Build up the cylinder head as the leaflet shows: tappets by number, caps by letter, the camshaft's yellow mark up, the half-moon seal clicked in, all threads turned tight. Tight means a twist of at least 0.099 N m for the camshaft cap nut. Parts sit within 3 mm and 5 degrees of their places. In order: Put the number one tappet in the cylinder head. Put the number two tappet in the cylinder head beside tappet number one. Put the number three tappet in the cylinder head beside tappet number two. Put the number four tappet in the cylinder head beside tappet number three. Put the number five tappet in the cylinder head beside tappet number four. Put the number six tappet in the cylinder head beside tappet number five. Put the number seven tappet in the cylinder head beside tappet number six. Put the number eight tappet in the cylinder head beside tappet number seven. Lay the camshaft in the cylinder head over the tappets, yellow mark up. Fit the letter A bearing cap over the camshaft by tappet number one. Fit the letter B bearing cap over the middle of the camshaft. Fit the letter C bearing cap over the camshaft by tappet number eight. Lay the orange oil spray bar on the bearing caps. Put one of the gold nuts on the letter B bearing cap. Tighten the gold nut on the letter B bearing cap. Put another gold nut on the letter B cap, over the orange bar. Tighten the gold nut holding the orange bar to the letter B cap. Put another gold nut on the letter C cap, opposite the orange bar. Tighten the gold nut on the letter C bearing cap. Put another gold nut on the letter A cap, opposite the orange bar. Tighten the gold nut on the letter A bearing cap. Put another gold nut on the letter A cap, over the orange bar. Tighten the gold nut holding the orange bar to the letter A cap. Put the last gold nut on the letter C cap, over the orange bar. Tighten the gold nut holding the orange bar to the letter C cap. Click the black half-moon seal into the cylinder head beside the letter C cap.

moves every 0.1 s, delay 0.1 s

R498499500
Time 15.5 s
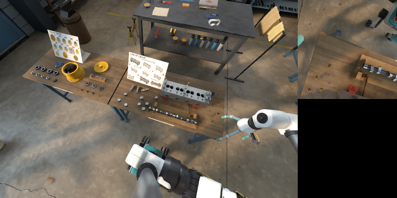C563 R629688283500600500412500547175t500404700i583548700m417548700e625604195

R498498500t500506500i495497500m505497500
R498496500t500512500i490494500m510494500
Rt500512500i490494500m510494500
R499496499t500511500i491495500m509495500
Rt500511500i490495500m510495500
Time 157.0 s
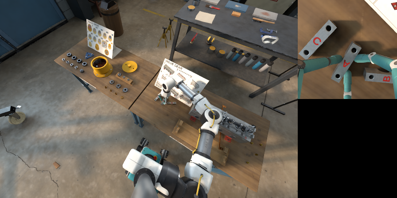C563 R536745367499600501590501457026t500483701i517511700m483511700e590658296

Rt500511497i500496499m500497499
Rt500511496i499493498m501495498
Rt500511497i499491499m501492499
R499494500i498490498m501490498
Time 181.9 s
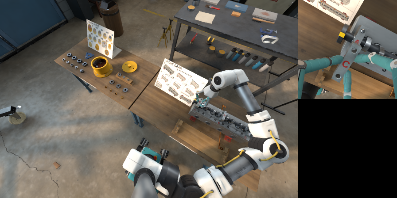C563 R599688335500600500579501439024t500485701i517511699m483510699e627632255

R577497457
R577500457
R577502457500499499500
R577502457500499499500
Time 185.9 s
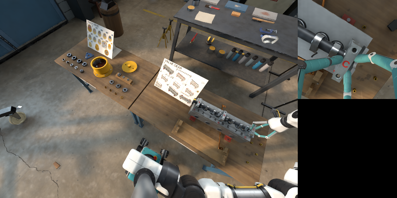C563 R685701287500600501583501445024t500485701i517511699m483510699e637642211

hold
hold
hold
Rt500504499i500499500m500499500
Rt500501500i500499500m500500501
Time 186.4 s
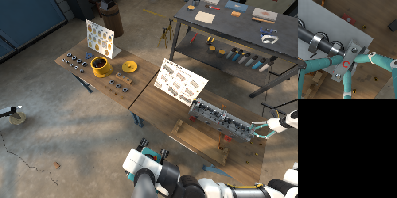C563 R685702287500600501583501445024t500485701i517511699m483510699e637643211

Rt500499500i501500500m499500500
Rt500499500i501500500m499500500
Rt500498499i502500499m498500499
Rt500498500i503501500m497501500
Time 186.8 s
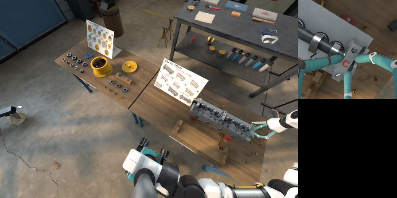C563 R685702287500600501583501445028t500482701i518512700m482512700e637643211

Rt500492499i506502500m495502500
Rt500493499i504502500
Rt500495499i501500500m499500500
Ri498498500m501499500
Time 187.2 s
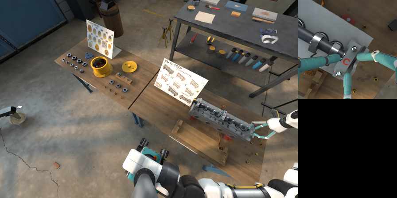C563 R685702287500600501583501445038t500478700i523514699m477514700e637643211

R498495500t500497500i497498500m503498500
R498485500
R498474500
R498464499
R498463498t500501500
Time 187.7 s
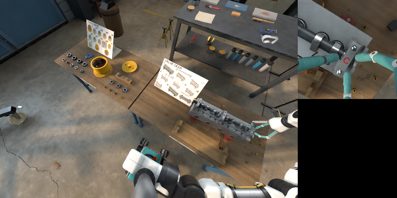C563 R685699287500600502583501445035t500475699i520512699m480512700e637642212

R498473499t500502500
hold
hold
hold
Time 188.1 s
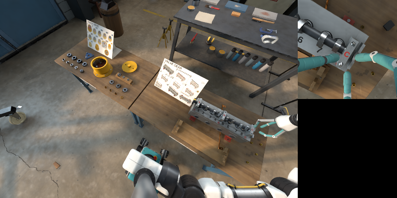C563 R685689287500600502583501445034t500477699i520512699m480512700e637639213

hold
R498498499
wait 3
R496485498
R492475496501501499500
R482479492503508499500
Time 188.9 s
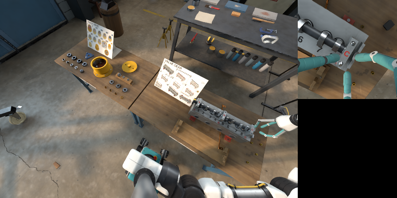C563 R684689287500600501583501445034t500477699i520512699m480512700e637638213

R473493488506517498500e500505466
R470506486509527498500
R471510486512534499500
R473511488513538500500
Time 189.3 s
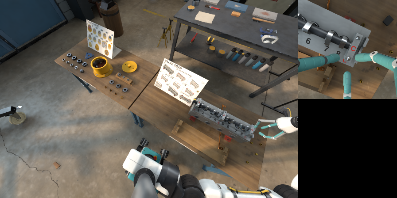C563 R679685285503600506574502433034t500477699i520512699m480512700e637639204

R475511489514539501500
R478510490515539502500
R480510490516539504500
R481510490517538505500
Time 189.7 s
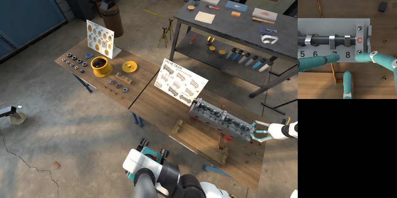C563 R671689282509598519540514409034t500477699i520512699m480512700e635645189

R482511491517538506500
R483511492518537507500
R484512492518537509500
R485512493519536510500
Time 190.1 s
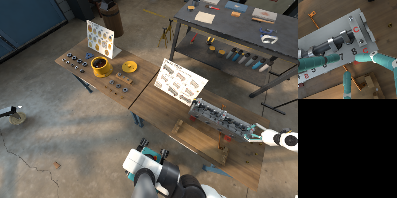C563 R666693281515593532498533406034t500477699i520512699m480512700e630650176

R485513493519536512500
R485513493520535513500
R486513493520534514500
R487513493521533514500
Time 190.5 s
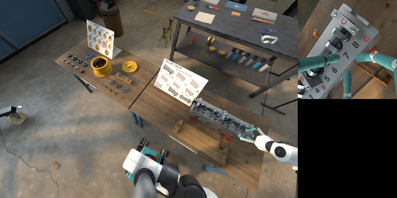C563 R662697279520587544458549424034t500477699i520512699m480512700e624654164

R488513494521532515500
R487514494522532516500
R487515494522531518500
R488515494523530519500
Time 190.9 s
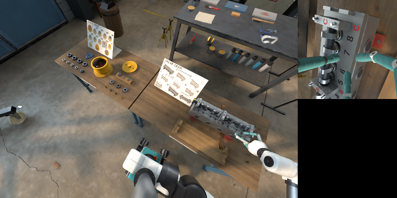C563 R659701278526579556427554458034t500477699i520512699m480512700e617657153

R488516494524528520500
R489517494524527521500
R488517494524527521500
R489517494524526522500
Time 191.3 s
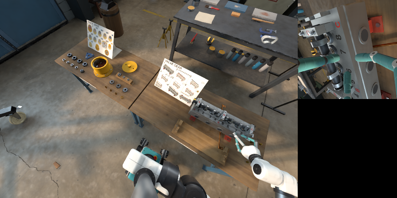C563 R656706277530569566409542498034t500477699i520512699m480512700e608659145

R488518495525524523500
R488518495526523524500
R487520495526522525500
R487521495526521526500e459566486
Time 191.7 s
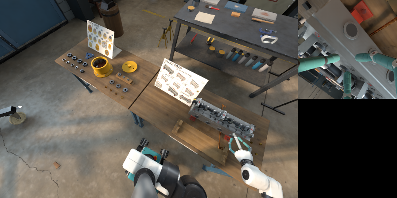C563 R653711276534557575407513533034t500477699i520512699m480512700e601662138

R487524495526519526500e456571489
R487527496527518527500e455569492
R487533498526516527500e464548496
R490537499518511519500e479526499
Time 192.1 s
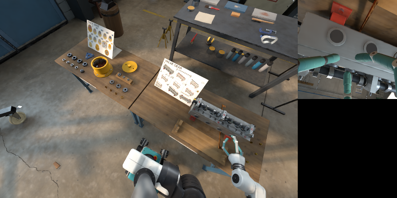C563 R651718275538544581418475552034t500477699i520512699m480512700e588681134

R494538499e491514501
R497529500
hold
R497504502500500500500
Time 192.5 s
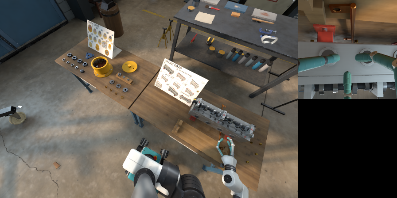C563 R649730274539537584429454553034t500477699i520512699m480512700e582688134

hold
hold
hold
R497484502498499499500
R495470503495498498500
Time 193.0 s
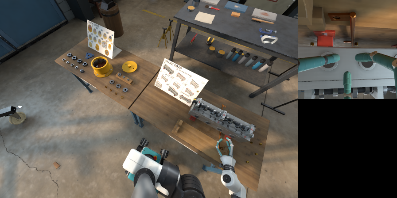C563 R649731274539537584429454553034t500477699i520512699m480512700e582688134

R486458505485494495500
R477455506474490492500
R473457505466487490500
R473461504462484490500e557457524
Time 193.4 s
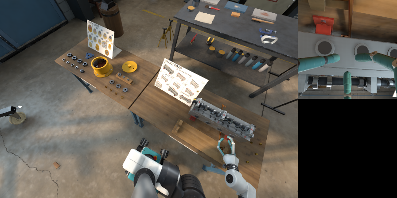C563 R645721275536546581424464554034t500477699i520512699m480512700e586683134

R474465505462481491500
R474467506462479492500
R475469507463477494500
R475469507464475496500
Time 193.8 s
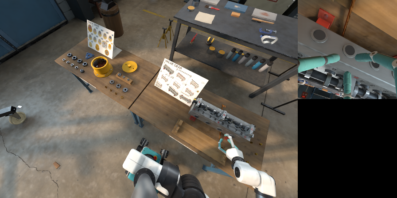C563 R636711275528573562412494547034t500477699i520512699m480512700e605669143

R475469507465473499500
R474469508466471501500
R472468508467470504500
R471467508468470505500
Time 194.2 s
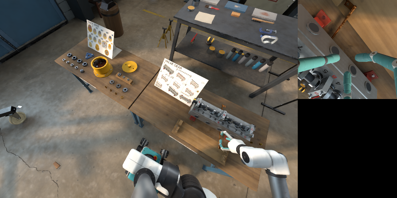C563 R628703275516592536402510519034t500477699i520512699m480512700e624656164

R469467507471473506500
R471469506476477506500e517471562
R478478504484484505500
R487487501
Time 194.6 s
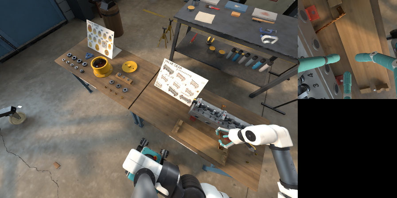C563 R618694275503600507401504485034t500477699i520512699m480512700e634645188

hold
hold
hold
R499499500
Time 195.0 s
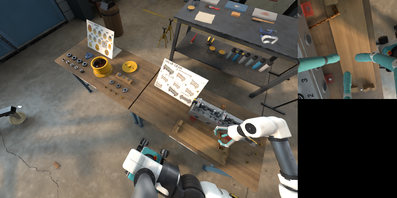C563 R615691275500600500403500477034t500477699i520512699m480512700e636642193

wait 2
R499500500
hold
R499500500
hold
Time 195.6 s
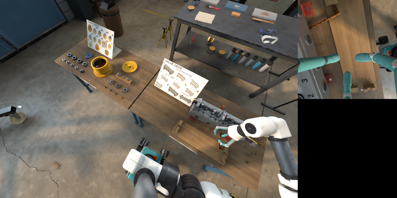C563 R615691275500600500403500477034t500477699i520512699m480512700e636642193

hold
Rt500496501i503502501m497502501
Rt500479505i518511505m482511505
Rt500453505i541523505m459524505
Rt500444501i553530500m447531500
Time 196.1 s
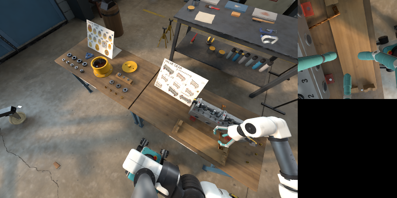C563 R615691275500600500403500477060t500463703i531518703m469518703e636642193

Rt500451495i544525495m456525495
hold
hold
Rt500497499
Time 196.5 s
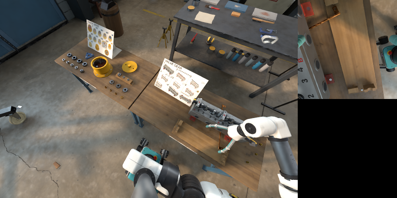C563 R615691275500600500403500478175t500405700i582547700m418547700e636642193

hold
R498498500t500505500i495497500m504498500
R498496500t500511500i490495500m509495500
Rt500512500i490494500m509495500
Rt500511499i491495499m509495499
Rt500511500i491494500m509495500
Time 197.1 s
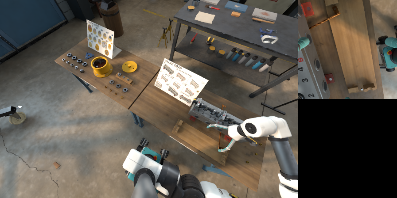C563 R615691275500600500403500478155t500416700i572542700m427543700e636642193

Rt500512500i490494500m509495500
Rt500513500i489494500m510494500
Rt500512500i490494500m509495500
Rt500512500i490494500m509495500
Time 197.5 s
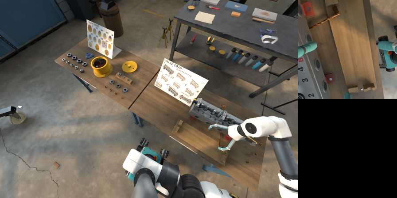C563 R615691275500600500403500478126t500432699i559534699m439536700e636642193

Rt500512500i489494500m510494500 B500497503
Rt500512500i490494500m509494500 B502489510
Rt500512500i490494500m509494500 B504478520
Rt500512500i490494500m510494500 B506466531
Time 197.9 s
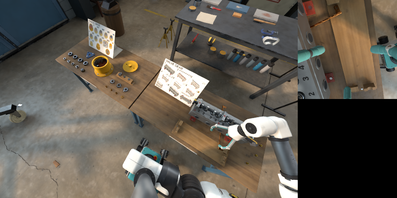C563 R617690275501600500403501477096t500447699i547527699m450529700e637642192

Rt500512490i489494494m510495500 B507455542
R503500497t500512479i489494484m510494495 B509446550
Rt500512470i490494473m511494483 B511441555
Rt500511479i491495475m510494475 B513439558
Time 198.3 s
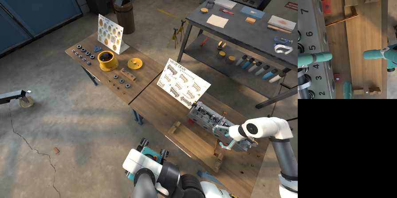C563 R618690274500600500403500478068t500462689i533519693m461522699e639642191

Rt500510489i492495484m510495474 B513438560
R497498501t500503498i497499494m508495484 B512439559
Rt500503500i498499499m503499493 B511443555
Ri498499500m502499498 B510449548
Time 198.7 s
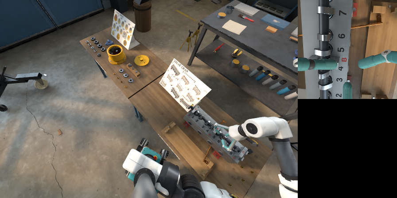C563 R616691275500600500403500478039t500475668i523513667m477513668e632642191

Rt500502499i499499499m502499499 B508458540
Rt500504498i495497498m507496498 B506468531
Rt500501500i499500500m500499500 B504479520
Rt500504499i496498499m503498499 B502490509
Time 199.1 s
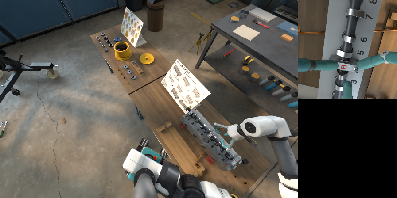C563 R613691276500600500403500478031t500478666i520511666m481511666e632641194

Rt500498501i501501501m498501501
hold
hold
hold
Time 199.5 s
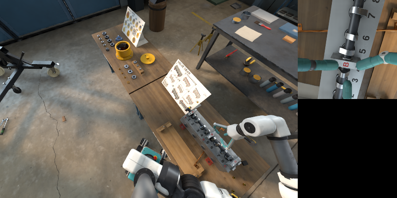C563 R613690276500600500403500477033t500477667i519511667m480511667e635641195

hold
hold
hold
hold
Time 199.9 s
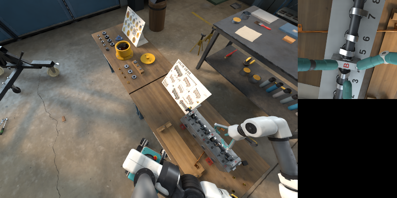C563 R615691275500600500403500477034t500477667i520512667m480512667e636642193

hold
R500487500
R505479502500498500500
R516488509500490500500
R527509515500478500500
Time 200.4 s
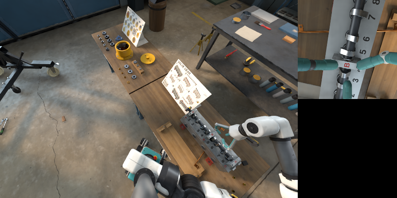C563 R616688276500600500403500477034t500477667i520512667m480512667e636641194

R532525517499462500500
R531529516500449500500
R527526513500440500500
R523523512501436500500e500506502
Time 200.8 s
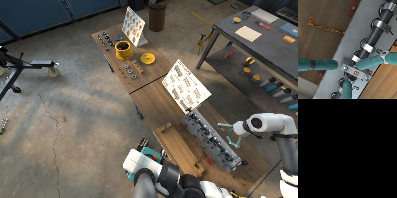C563 R625693280499600499416499446034t500477667i520512667m480512667e636642196

R521521511500435500500e501503503
R520521511501435500500e501503504
R520521510501435501500e501504505
R520523510501434501500e501505505
